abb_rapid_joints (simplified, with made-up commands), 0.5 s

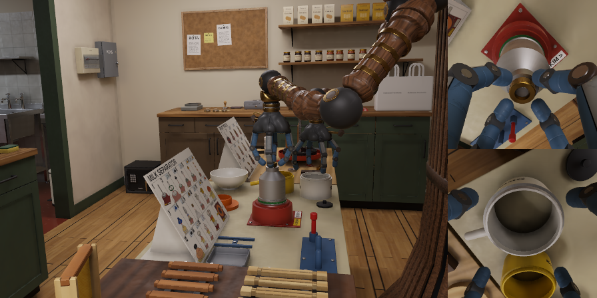R joints 80 50 -127 127 38 -91 39, 401 -209 914, 0 0 -100, 94 35 0, 147, tips 0 -83 179, 83 0 179, 0 84 179, -83 0 179. L joints 48 47 -95 113 48 -102 150, 551 104 996, 0 0 -100, -3 -100 0, 42, tips 0 31 179, 31 0 178, 0 -31 179, -31 0 179. Torso joints 552. Base. Camera 382 1612 1337, 22 -96 -19, -98 -22 -3
T_ROB_R: MoveAbsJ [79.9,49.8,-126.7,126.7,37.8,-91.0,39.3], v10, fine, tool0;
T_ROB_R: g_MoveTo 147.4;
T_ROB_R: Set_thumb [0.0,-83.3,178.7];
T_ROB_R: Set_index [83.1,0.1,179.1];
T_ROB_R: Set_middle [-0.1,83.6,179.2];
T_ROB_R: Set_ring [-83.5,-0.3,179.2];
T_ROB_L: MoveAbsJ [47.8,46.7,-94.5,112.6,48.0,-101.9,150.3], v10, fine, tool0;
T_ROB_L: g_MoveTo 42.2;
T_ROB_L: Set_thumb [0.0,30.8,178.6];
T_ROB_L: Set_index [31.0,0.1,178.4];
T_ROB_L: Set_middle [0.0,-31.0,178.6];
T_ROB_L: Set_ring [-30.9,0.2,178.5];
Set_torso [552.3];
Set_base [0.0,0.0,0.0];

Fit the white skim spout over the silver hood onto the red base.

T_ROB_R: MoveAbsJ [79.9,49.7,-126.8,126.5,37.8,-90.8,39.3], v10, fine, tool0;
T_ROB_R: g_MoveTo 147.7;
T_ROB_R: Set_thumb [0.0,-82.8,178.6];
T_ROB_R: Set_index [82.9,0.1,179.1];
T_ROB_R: Set_middle [-0.1,83.1,179.1];
T_ROB_R: Set_ring [-83.1,-0.3,179.2];
T_ROB_L: MoveAbsJ [48.1,43.3,-92.6,112.8,44.6,-104.6,163.4], v30, fine, tool0;
T_ROB_L: g_MoveTo 42.3;
T_ROB_L: Set_thumb [0.0,30.4,178.9];
T_ROB_L: Set_index [31.1,0.1,178.4];
T_ROB_L: Set_middle [0.0,-30.9,178.5];
T_ROB_L: Set_ring [-30.7,0.2,178.6];
Set_torso [553.7];
Set_base [0.1,0.1,0.0];
